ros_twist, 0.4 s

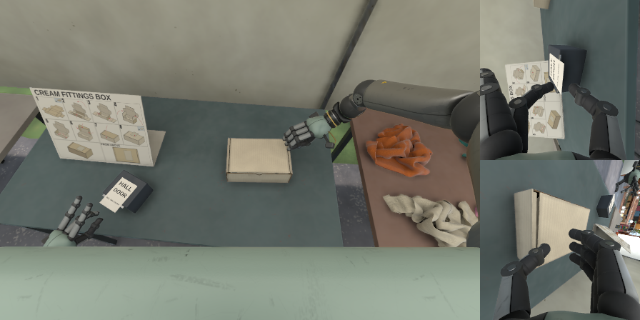R 567 -192 952, -19 72 -67, -17 65 74, 30, tips 0 -25 145, 23 23 147, 0 23 146, -23 23 147. L 306 484 897, 82 -45 -34, -30 17 -94, 23, tips 0 23 145, 23 -100 131, 0 -17 146, -23 -99 132. Base. Head 0 60. Camera 121 2 1613, 50 0 -87, 0 -100 0

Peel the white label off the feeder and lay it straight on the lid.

right_twist: {linear: {x: 0.000, y: 0.000, z: 0.000}, angular: {x: 0.00, y: 0.00, z: 0.00}}
right_gripper: {position: 0.030}
right_thumb: {thumb_x: 0.000, thumb_y: 0.000, thumb_z: 0.000}
right_index: {index_x: 0.000, index_y: 0.000, index_z: 0.000}
right_middle: {middle_x: 0.000, middle_y: 0.000, middle_z: 0.000}
right_ring: {ring_x: 0.000, ring_y: 0.000, ring_z: 0.000}
left_twist: {linear: {x: 0.005, y: 0.023, z: -0.021}, angular: {x: 0.00, y: 0.00, z: 0.00}}
left_gripper: {position: 0.022}
left_thumb: {thumb_x: 0.000, thumb_y: 0.000, thumb_z: 0.003}
left_index: {index_x: 0.000, index_y: -0.001, index_z: 0.001}
left_middle: {middle_x: 0.000, middle_y: -0.008, middle_z: 0.004}
left_ring: {ring_x: 0.000, ring_y: 0.001, ring_z: 0.001}
cmd_vel: {linear: {x: 0.000, y: 0.000}, angular: {z: 0.000}}
head: {pan: 0.00, tilt: 0.00}
